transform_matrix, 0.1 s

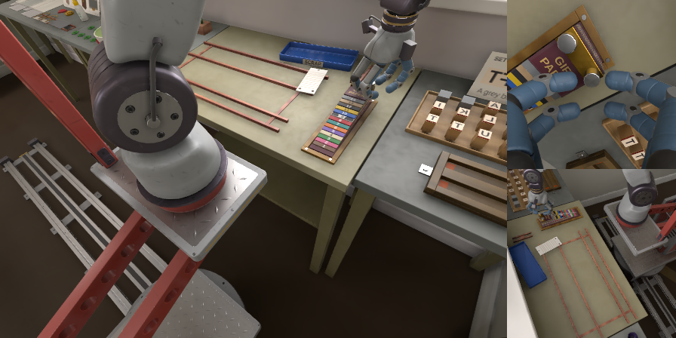R 737 -209 837, 1 0 -100, 87 -50 1, 26, tips 18 -21 131, 18 21 131, -18 21 131, -18 -20 131. Base. Camera 174 -321 1225, 43 44 -78, 60 -79 -11
matrix: 0.500 0.866 0.007 0.737 0.866 -0.500 0.001 -0.209 0.004 0.005 -1.000 0.837; gripper: 0.026; thumb: 0.018 -0.021 0.131; index: 0.018 0.021 0.131; middle: -0.018 0.021 0.131; ring: -0.018 -0.020 0.131
base: 0.000 0.000 0.000

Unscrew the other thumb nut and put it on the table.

matrix: 0.502 0.865 0.007 0.737 0.865 -0.502 0.001 -0.208 0.004 0.005 -1.000 0.836; index: 0.018 0.022 0.130; ring: -0.018 -0.021 0.131
